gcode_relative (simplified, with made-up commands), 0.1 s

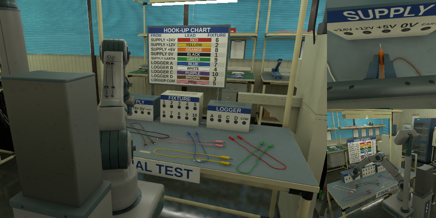R 712 235 61, 49 0 -87, -2 -100 -1, 10. Base. Camera -499 -311 466, 93 26 -28, 27 -96 0

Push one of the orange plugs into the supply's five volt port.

G91 G1 X0.0 Y0.0 Z0.0 A0.0 B0.0 C0.0 S0.0
